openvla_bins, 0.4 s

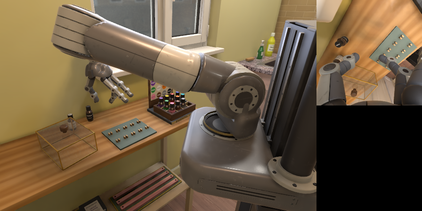R -253 -33 956, 6 90 44, 97 6 -26, 52, tips 0 -39 176, 30 124 157, 0 37 178, -30 125 157. Base. Camera 543, -1 -89 -45

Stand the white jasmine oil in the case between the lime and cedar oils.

55 138 112 129 137 133 89 128 128 128 128 128 128 128 128 128 128 128 128 128 128 128
